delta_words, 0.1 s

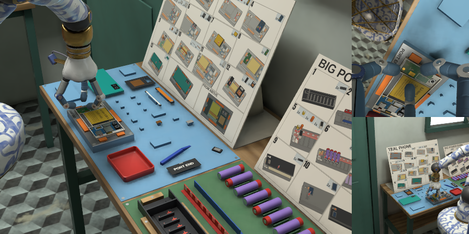R -251 675 1126, -4 100 -3, 85 5 52, 35, tips 0 -26 132, 22 12 133, -22 12 133. Base. Camera 717, 0 53 85, 100 0 0

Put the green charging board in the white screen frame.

R up 5 tipaway 2 tipright 2t500500500i499500500m500501500 B500500500
